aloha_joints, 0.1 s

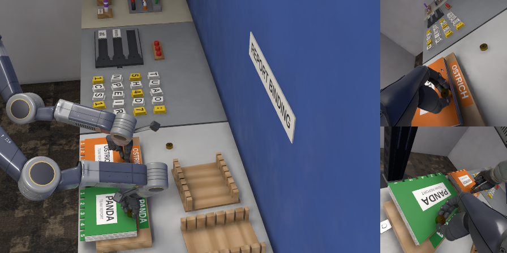R joints 26 57 -71 35 91 -89 -117, 512 -184 932, -2 2 -100, -49 87 2, 16, tips 15 31 124, 24 62 125, 7 62 125, -10 43 56, -22 42 51. L joints -45 48 42 40 -64 -98 119, 509 76 932, 1 1 -100, 16 -99 -1, 15, tips 14 -32 124, 24 -62 125, 4 -62 125, -10 -43 56, -22 -42 51. Torso joints 766. Base. Camera 520 -1451 2135, 11 81 -58, 99 -14 0
[-0.790, 0.835, 0.738, 0.690, -1.109, -1.712, 2.082, 0.16, 0.014, -0.032, 0.124, 0.024, -0.062, 0.125, 0.004, -0.062, 0.125, -0.010, -0.043, 0.056, -0.022, -0.042, 0.051, 0.455, 0.990, -1.231, 0.606, 1.584, -1.555, -2.036, 0.16, 0.015, 0.031, 0.124, 0.024, 0.062, 0.125, 0.007, 0.062, 0.125, -0.010, 0.043, 0.056, -0.022, 0.042, 0.051, 0.766, 0.000, 0.000, 0.000]

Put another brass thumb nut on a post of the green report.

[-0.922, 0.645, 0.687, 0.987, -1.053, -1.577, 1.695, 0.00, 0.016, -0.064, 0.110, 0.021, -0.044, 0.118, 0.005, -0.046, 0.117, -0.010, -0.043, 0.056, -0.021, -0.042, 0.051, 0.681, 0.867, -1.231, 0.913, 1.499, -1.356, -1.621, 0.01, 0.021, 0.063, 0.110, 0.020, 0.042, 0.117, 0.005, 0.047, 0.118, -0.010, 0.043, 0.056, -0.021, 0.041, 0.051, 0.766, 0.000, 0.000, 0.000]
